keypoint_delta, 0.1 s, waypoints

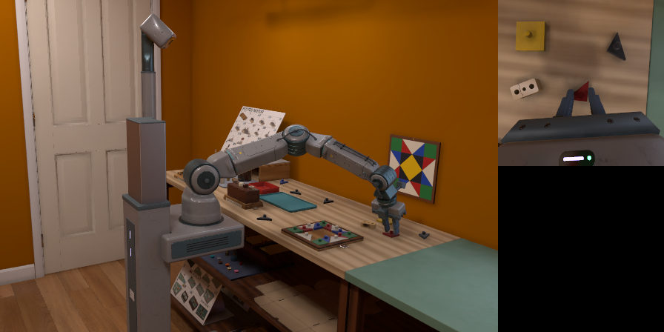R 534 578 1650, 29 92 27, 67 0 -74, 28. Base. Camera 604, 1 21 98, 100 -2 0

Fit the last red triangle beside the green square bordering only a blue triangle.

R499500499521499481484498522 B500500500
